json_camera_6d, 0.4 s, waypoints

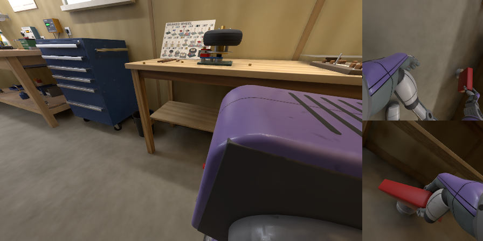R 256 364 786, 14 56 82, 37 -80 48, 2, tips 15 34 122, 23 52 123, 5 51 122, -10 44 56. L -134 513 430, 89 -24 39, 16 -64 -75, 96, tips 15 26 115, 22 -118 116, 4 -119 117, -12 -120 113. Base. Head -69 31. Camera 910, 0 -85 -52
{"right": {"position": [0.256, 0.364, 0.786], "rotation": [-0.919, -0.230, 0.321, 0.368, -0.795, 0.482], "gripper": 0.002, "thumb": [0.015, 0.034, 0.122], "index": [0.023, 0.052, 0.123], "middle": [0.005, 0.051, 0.122], "ring": [-0.010, 0.044, 0.056]}, "left": {"position": [-0.134, 0.513, 0.430], "rotation": [-0.432, -0.727, 0.534, 0.159, -0.644, -0.748], "gripper": 0.096, "thumb": [0.015, 0.026, 0.115], "index": [0.022, -0.118, 0.116], "middle": [0.004, -0.119, 0.117], "ring": [-0.012, -0.120, 0.113]}, "base": [0.000, 0.000, 0.000], "head": [-1.200, 0.549]}

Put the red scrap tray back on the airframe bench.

{"right": {"position": [0.256, 0.363, 0.785], "rotation": [-0.919, -0.230, 0.321, 0.368, -0.795, 0.482], "gripper": 0.000, "thumb": [0.019, 0.064, 0.108], "index": [0.022, 0.047, 0.121], "middle": [0.005, 0.034, 0.111], "ring": [-0.010, 0.044, 0.056]}, "left": {"position": [-0.134, 0.513, 0.430], "rotation": [-0.432, -0.727, 0.534, 0.159, -0.644, -0.748], "gripper": 0.096, "thumb": [0.014, 0.027, 0.115], "index": [0.022, -0.118, 0.115], "middle": [0.004, -0.119, 0.117], "ring": [-0.012, -0.120, 0.113]}, "base": [0.000, 0.000, 0.000], "head": [-1.199, 0.549]}
